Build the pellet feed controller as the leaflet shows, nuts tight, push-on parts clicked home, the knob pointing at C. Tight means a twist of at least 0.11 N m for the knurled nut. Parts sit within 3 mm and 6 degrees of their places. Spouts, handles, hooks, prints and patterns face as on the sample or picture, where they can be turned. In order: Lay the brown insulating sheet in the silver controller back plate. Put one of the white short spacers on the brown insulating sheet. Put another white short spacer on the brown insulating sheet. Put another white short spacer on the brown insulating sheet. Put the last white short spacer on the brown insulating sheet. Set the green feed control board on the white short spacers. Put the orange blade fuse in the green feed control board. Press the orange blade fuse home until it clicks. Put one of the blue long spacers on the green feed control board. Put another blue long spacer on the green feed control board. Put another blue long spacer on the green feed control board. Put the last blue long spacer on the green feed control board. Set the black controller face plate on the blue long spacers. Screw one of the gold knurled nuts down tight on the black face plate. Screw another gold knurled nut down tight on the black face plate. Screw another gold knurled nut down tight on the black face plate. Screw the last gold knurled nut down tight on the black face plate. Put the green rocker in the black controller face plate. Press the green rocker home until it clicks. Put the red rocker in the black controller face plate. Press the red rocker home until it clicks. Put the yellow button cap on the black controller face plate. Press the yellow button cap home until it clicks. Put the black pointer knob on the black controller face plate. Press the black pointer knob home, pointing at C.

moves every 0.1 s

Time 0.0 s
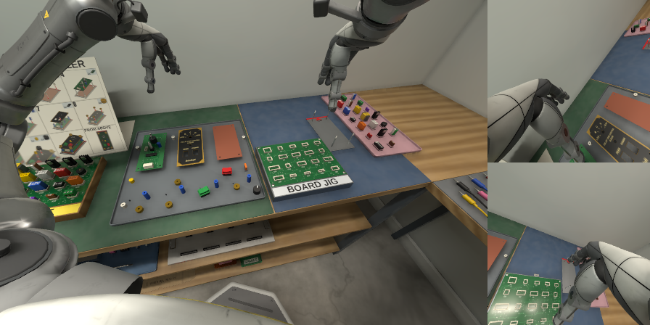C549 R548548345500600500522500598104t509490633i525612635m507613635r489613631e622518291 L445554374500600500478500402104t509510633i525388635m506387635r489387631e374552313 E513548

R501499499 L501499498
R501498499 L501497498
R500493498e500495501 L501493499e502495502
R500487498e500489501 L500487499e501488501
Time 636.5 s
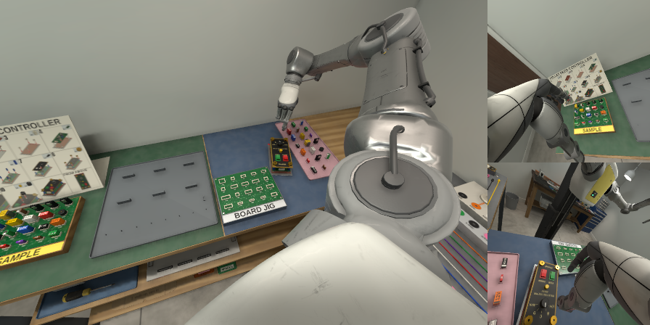C549 R545611401499600496461496408035t513515634i516586636m507547580r489544571e581530356 L351555274500600500563500423104t509510633i525388635m506387635r489387631e355553180 E461548

hold
R498505499500504500500t500502500i500496500
R494516501500511500500t501506500i500495500
R491525503500516501500t502509500i500495500
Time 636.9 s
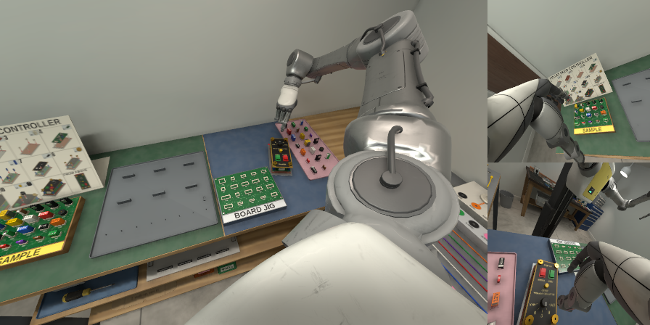C549 R544614402498600496454496411032t513517634i516583636m507547580r489544571e581531357 L351555274500600500563500423104t509510633i525388635m506387635r489387631e355553180 E461548

R491528505501518501500t502509500i500494500
R491528505501519500500t501503500i500494500
R491527503501519500500t500502500
R492524503501516500500i500496499
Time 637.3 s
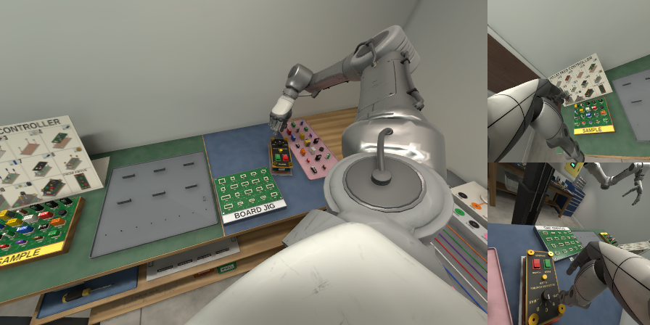C549 R539627404498600496432496427021t514524634i516576636m507547580r489544571e581537357 L351555274500600500563500423104t509510633i525388635m506387635r489387631e355553180 E461548

R493520502501514501500t501507499i501492499m500500498r500500498
R495514501501510501500t500501500i499500500m499500500r501500500
Ri499502500m500500501
Rm500500501r500500501
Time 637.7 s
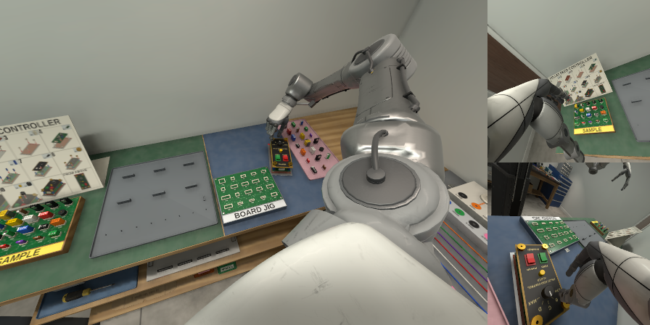C549 R537633405497600497422496437017t515527634i516574635m506547580r490543571e582540357 L351555274500600500563500423104t509510633i525388635m506387635r489387631e355553180 E461548

hold
hold
hold
R499499498500494500500
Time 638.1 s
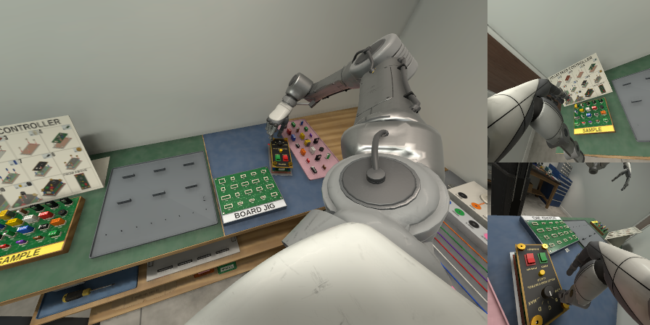C549 R537633405496600497423496436020t514525634i516576635m507547580r489543571e582540357 L351555274500600500563500423104t509510633i525388635m506387635r489387631e355553180 E461548

R499499497500489500500e486501506
R499499497500492500500
hold
hold
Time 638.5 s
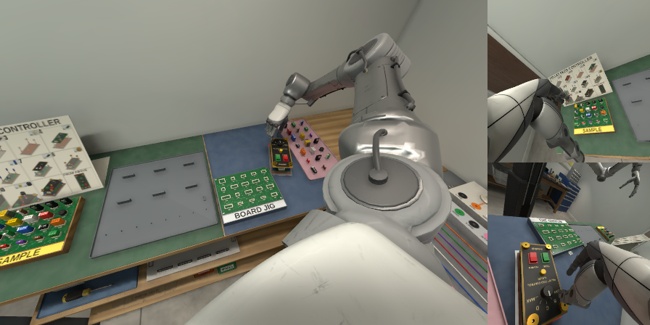C549 R537633405497600497429496429020t514525634i516576635m507547580r489543571e579540359 L351555274500600500563500423104t509510633i525388635m506387635r489387631e355553180 E461548

hold
R501498499
R502499499t500502500i500499500
R508503499t500504500i500498500
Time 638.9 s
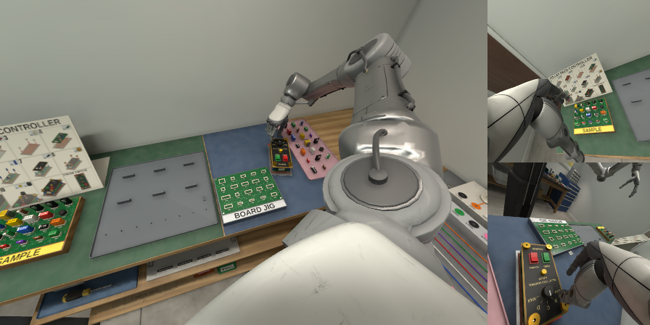C549 R538634405497600497429495429019t515526634i516575635m507547580r489543571e579540359 L351555274500600500563500423104t509510633i525388635m506387635r489387631e355553180 E461548

R516507499500500499500t501508499i501494499m500500498r500500498
R516509499t500501500i500501500m500500501r500500501
R512510498t500498500i500501500m500500501r500500501
R506510498r500500501
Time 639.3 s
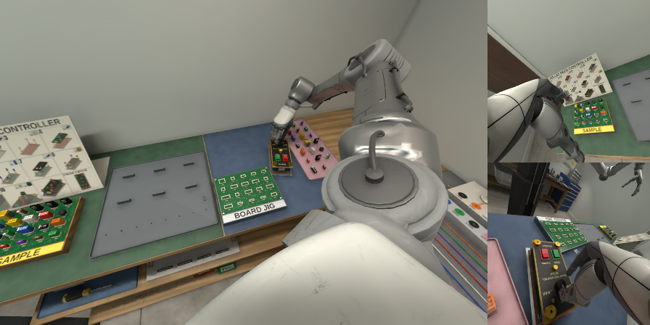C549 R544638405497600497429496429016t515528634i516574635m507547580r489543572e580543358 L351555274500600500563500423104t509510633i525388635m506387635r489387631e354553180 E461548

R502510498
R500508499
R500506499
R500503498
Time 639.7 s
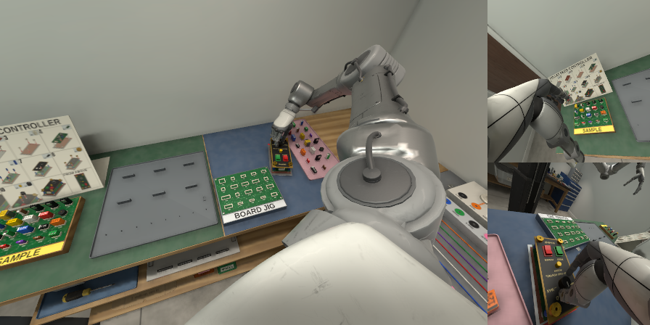C549 R544642405497600497429496429017t515527634i516574635m507547580r489544571e579546359 L351555274500600500563500423104t509510633i525388635m506387635r489387631e355553180 E461548

hold
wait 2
Rt501504500i500498500
Rt501505500i500497500
hold
